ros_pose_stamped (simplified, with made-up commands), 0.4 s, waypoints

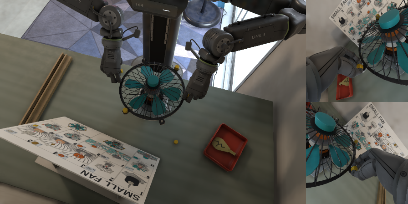R 461 -48 153, 0 0 -100, 99 15 0, 7, tips 12 28 104, 20 48 105, 5 47 105, -9 36 47, -18 35 42. L 468 213 153, 0 1 -100, -98 20 0, 7, tips 13 -28 104, 20 -48 105, 5 -46 105, -9 -36 47, -18 -35 43. Base. Camera 793 144 732, -42 -7 -90, -25 97 4
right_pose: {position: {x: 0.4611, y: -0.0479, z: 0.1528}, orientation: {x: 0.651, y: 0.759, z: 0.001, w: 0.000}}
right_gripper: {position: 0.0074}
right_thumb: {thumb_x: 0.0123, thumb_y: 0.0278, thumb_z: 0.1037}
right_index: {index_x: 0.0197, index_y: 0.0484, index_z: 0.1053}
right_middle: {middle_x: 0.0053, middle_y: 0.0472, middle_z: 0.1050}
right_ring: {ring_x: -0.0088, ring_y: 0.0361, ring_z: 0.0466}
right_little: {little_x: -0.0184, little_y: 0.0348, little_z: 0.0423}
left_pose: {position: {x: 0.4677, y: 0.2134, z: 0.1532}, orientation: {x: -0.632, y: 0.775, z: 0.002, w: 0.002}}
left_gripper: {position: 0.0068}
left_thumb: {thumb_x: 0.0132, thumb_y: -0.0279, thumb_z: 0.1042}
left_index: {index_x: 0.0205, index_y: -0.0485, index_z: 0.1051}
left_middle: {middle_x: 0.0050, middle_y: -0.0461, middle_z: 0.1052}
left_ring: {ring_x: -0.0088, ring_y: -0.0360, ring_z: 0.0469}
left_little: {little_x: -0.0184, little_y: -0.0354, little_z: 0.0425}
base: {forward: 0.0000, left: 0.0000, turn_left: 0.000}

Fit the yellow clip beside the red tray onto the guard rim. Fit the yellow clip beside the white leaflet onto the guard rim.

right_pose: {position: {x: 0.4610, y: -0.0479, z: 0.1484}, orientation: {x: 0.651, y: 0.759, z: 0.001, w: 0.000}}
right_gripper: {position: 0.0000}
right_thumb: {thumb_x: 0.0127, thumb_y: 0.0414, thumb_z: 0.0992}
right_index: {index_x: 0.0178, index_y: 0.0388, index_z: 0.1015}
right_middle: {middle_x: 0.0049, middle_y: 0.0403, middle_z: 0.1019}
right_ring: {ring_x: -0.0086, ring_y: 0.0359, ring_z: 0.0468}
right_little: {little_x: -0.0181, little_y: 0.0348, little_z: 0.0424}
left_pose: {position: {x: 0.4676, y: 0.2132, z: 0.1486}, orientation: {x: -0.631, y: 0.776, z: 0.002, w: 0.002}}
left_gripper: {position: 0.0000}
left_thumb: {thumb_x: 0.0131, thumb_y: -0.0426, thumb_z: 0.0994}
left_index: {index_x: 0.0188, index_y: -0.0412, index_z: 0.1025}
left_middle: {middle_x: 0.0045, middle_y: -0.0373, middle_z: 0.1003}
left_ring: {ring_x: -0.0090, ring_y: -0.0358, ring_z: 0.0467}
left_little: {little_x: -0.0181, little_y: -0.0354, little_z: 0.0425}
base: {forward: -0.0001, left: -0.0001, turn_left: 0.000}
